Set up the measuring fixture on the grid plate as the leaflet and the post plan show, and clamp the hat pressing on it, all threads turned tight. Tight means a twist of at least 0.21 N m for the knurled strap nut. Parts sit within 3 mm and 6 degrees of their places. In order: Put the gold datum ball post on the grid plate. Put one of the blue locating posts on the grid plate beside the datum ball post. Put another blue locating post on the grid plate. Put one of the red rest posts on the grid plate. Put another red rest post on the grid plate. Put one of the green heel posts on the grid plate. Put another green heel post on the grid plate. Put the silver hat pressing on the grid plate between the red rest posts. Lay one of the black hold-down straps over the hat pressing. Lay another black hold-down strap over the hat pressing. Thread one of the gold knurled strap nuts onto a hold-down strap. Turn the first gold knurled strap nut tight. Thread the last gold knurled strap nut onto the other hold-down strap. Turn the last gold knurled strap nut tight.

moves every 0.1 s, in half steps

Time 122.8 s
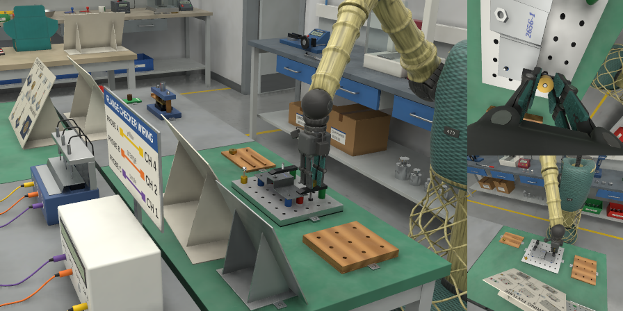C521 R559664624499600500588501547025e609530703

hold
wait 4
R500500500500500500511
hold
hold
hold
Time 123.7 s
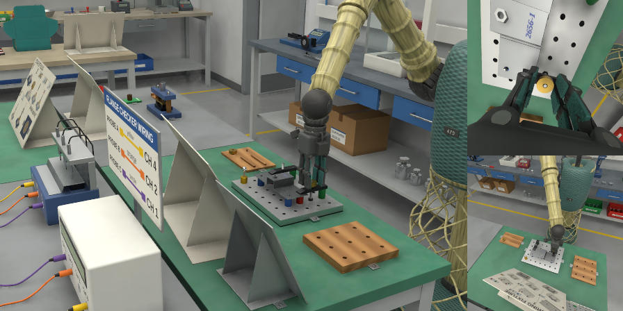C521 R559664624499600500588501547036e609530703

R502500500500482500500
R502504500500436498500
R502508500500396498500
R500506502500384500500e438532552
R500500500498382500500
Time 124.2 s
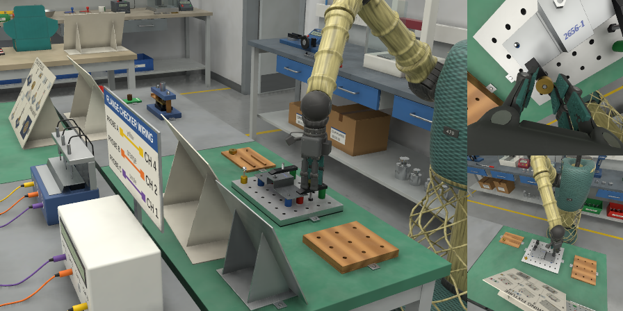C521 R559665624500600500531499595036e598535712

R504498498498382500500e443536549
R500500500498382500500
R500502500498382500500
R500502500498384500500e451544542
R500500500498386500500
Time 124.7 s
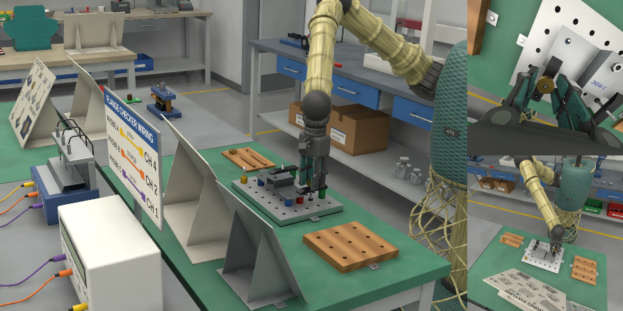C521 R559665624500600500428500569036e583546725

R502500500498388500500
R500502500498390500500e463544529
R500500500498388500500
R500498498500390500500
R500502500500392500500
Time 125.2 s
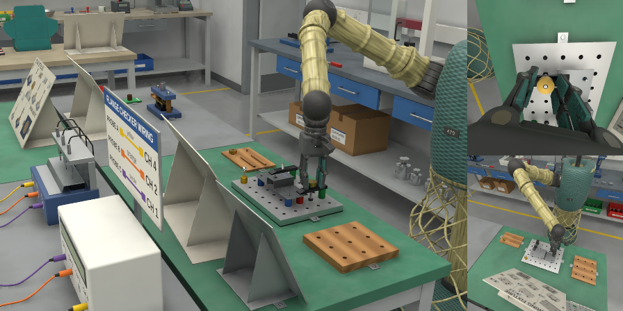C521 R559665624500600500404500472036e573558734

R500502500498392500500e476538519
R502500500498394500500
R502498500498394500500
R500500500500394500500
R498502500500394502500
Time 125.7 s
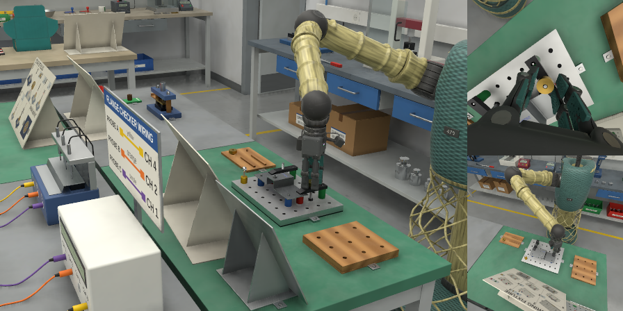C521 R559665624500600500473500404036e567569739

R500502498498396502500
R502500500498396500500e487528510
R502500500500398500500
R500500500500400500500
R500502500500398500500
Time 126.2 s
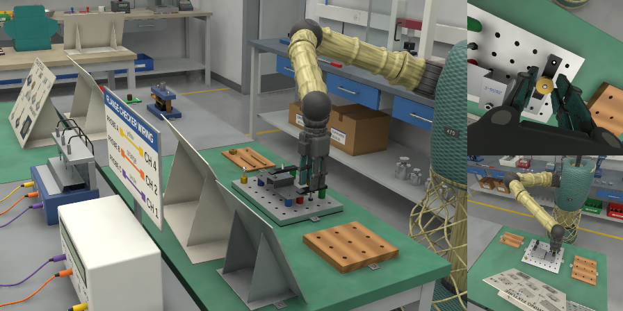C521 R559666624501600500565500424036e563577741

R500502500498398502464
R502500500498426500500
R500500500500468500500
R500498500500492500500
hold
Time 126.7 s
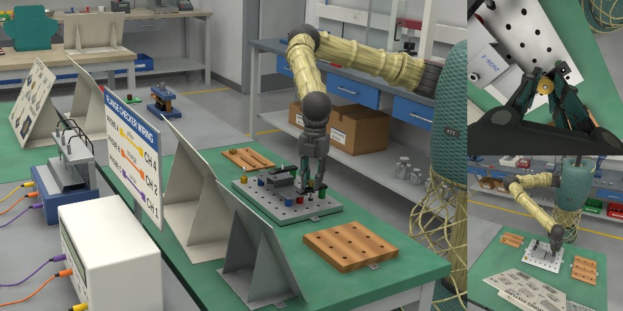C521 R559666624500600500591500459025e562581742

hold
R500500500500544500500
R502500500500588500500
R502500500502604500500
R502500500502604498500
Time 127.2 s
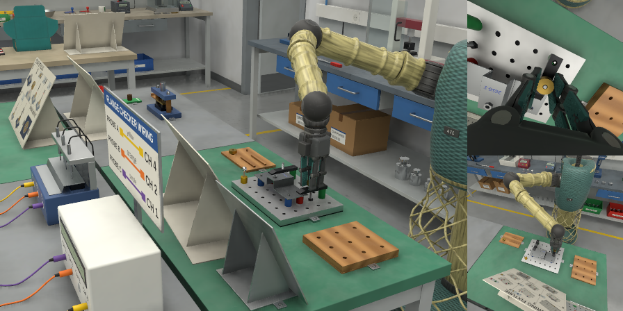C521 R559666624500600500550500413025e563578741

R502500500502604498500e515466490
R502500500502604500500
R502500500502604500500
R502500500502606498500
R502500500502606498500
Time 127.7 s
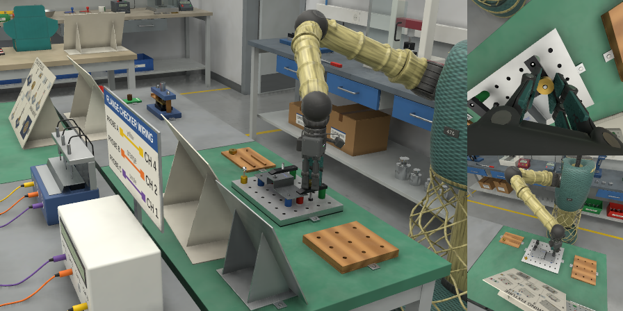C521 R559666624500600500454500411025e567569739

R502500500502604498500
R502500500502604500500
R502500500502608498500e525458477
R502500500502610498500
R502500500504610498500
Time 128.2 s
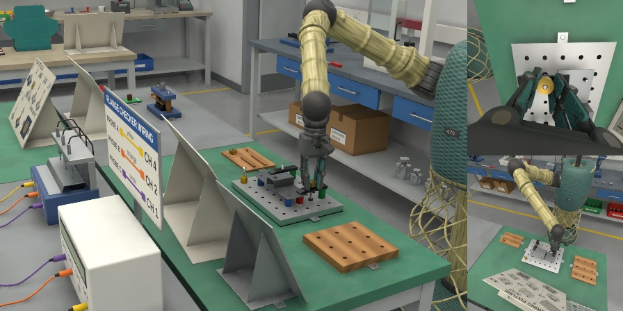C521 R559666624500600499400500492025e573558734

R502500500504610498500
R502502500502610498500
R504502500502610500500e536456467
R504502500502610498500
R504502500502610498500e544458460
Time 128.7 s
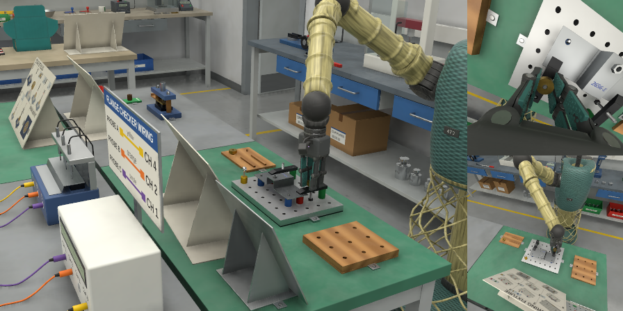C521 R559666624500600499443501582025e582547726

R504502500502610498500
R504502500502610500500
R504502500504610500500
R504504500504610498500e554466447
R504504500502608498500
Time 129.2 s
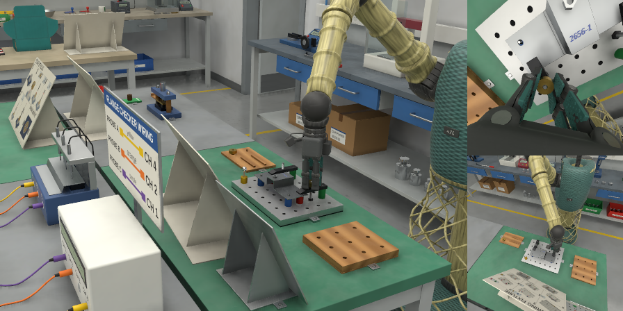C521 R559665624500600499543501590025e595536715

R504504500504610500500
R502504500504610500500
R502504500502584500500e551484452
R502504500502540500500
hold
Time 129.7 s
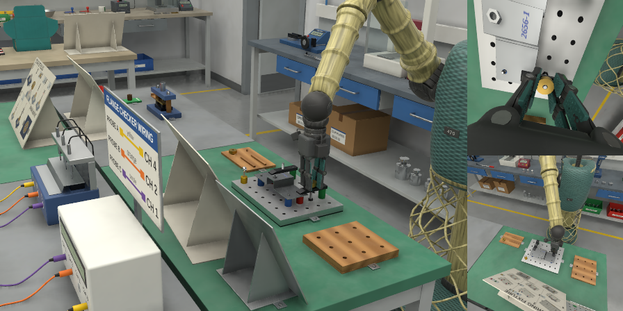C521 R559665624500600499591501541025e608531704

hold
R500500500500500500500
hold
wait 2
R500500500500498500511
hold
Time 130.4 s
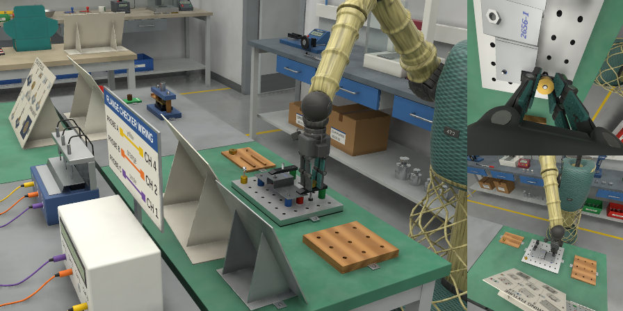C521 R559665624500600499591501541025e608531703

R500500500500500500500
hold
R502500500500496500500
R502500500502458500500
R502502500502412500500
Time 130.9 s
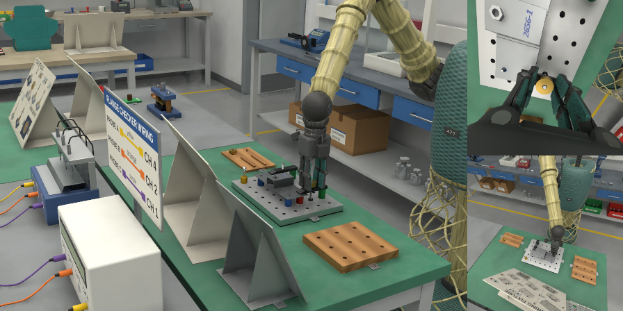C521 R559665624500600500585500553036e606531705

R500502500500388500500e440528552
R500500500498382500500
R502498500498382498500e440536554
R502498500498382500500
R500500500498382500500
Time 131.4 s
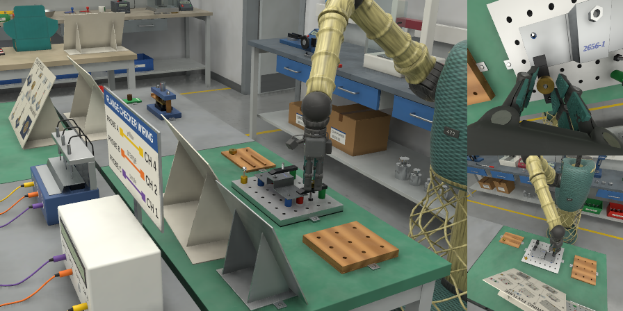C521 R559666624500600500492500600036e590540719

R500498500498382500500e447544545
R500498500498386500500
R502500500498388500500
R500500500498388500500e461546531
R498500500500388500500
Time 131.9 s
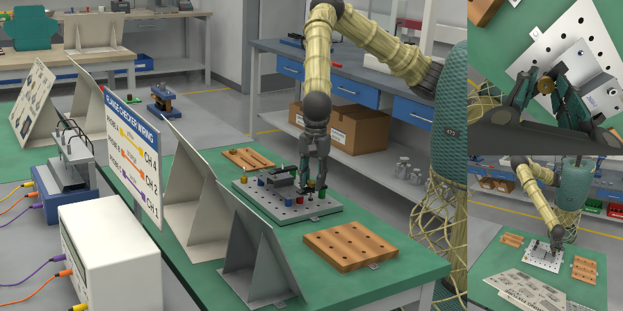C521 R559666624500600500408500538036e577553730

R500498498500392500500
R502498498498392500500
R500500500498394500500e474538521
R500500502498392500500
R500500500500392500500
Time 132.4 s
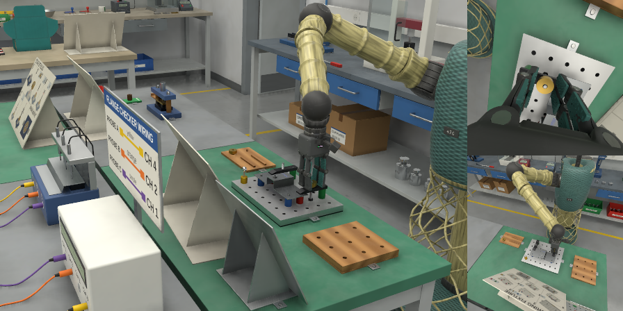C521 R559665624500600500419500441036e570564737

R502500500500392500500
R500500500498394500500
R500498500498396502500e487528510
R502500500500398502500
R502500498500398500500
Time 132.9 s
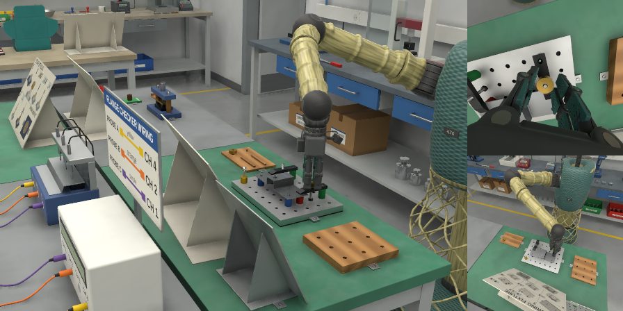C521 R559665624500600500506500400036e565573740

R500500500500398500500
R500498500498398500500
R502500500498398500500
R500500500500406500464
R500500500500444500500
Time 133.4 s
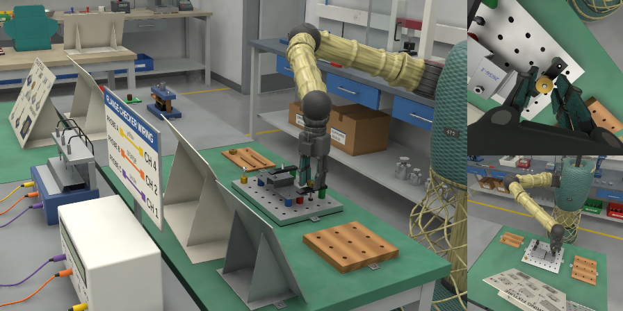C521 R559665624501600500585500447035e562581742

hold
hold
R502498500500500500500
hold
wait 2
R500498500500508500500
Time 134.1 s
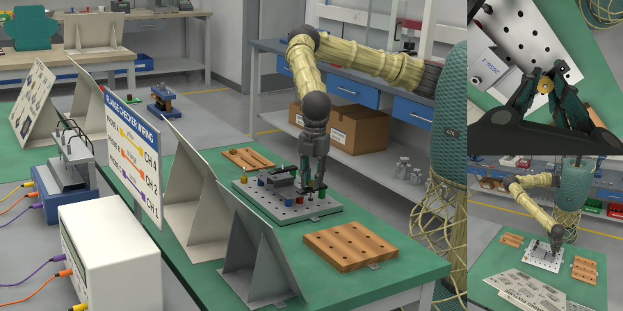C521 R559665624500600500589500453025e562582743

R502498500500544500500
R502498500500584500500
R502498498502602500500e513466490
R502498500502604500500
R502498500502604500500
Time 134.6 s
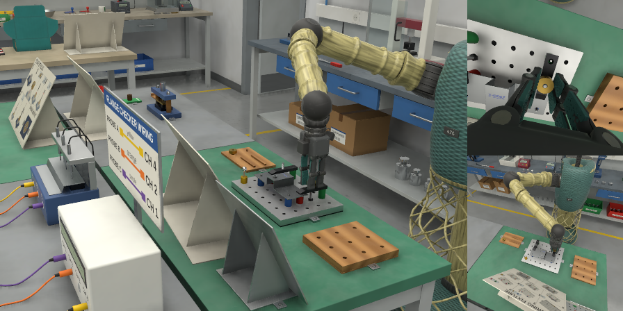C521 R559665624500600500535500406025e564576741

R502498500502604498500
R502498500502606498500
R502498500502604498500
R502498498502604500500
R502498498502606500500e522460481
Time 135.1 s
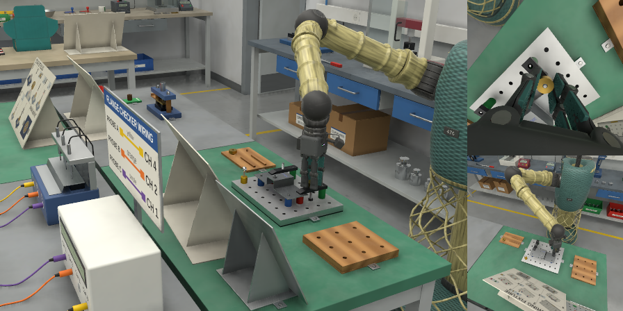C521 R559665624500600500441500419025e568567738

R502500498502606498500
R502500500502606498500
R502500500502610498500
R502500500502610498500e529456474
R504500498502612498500
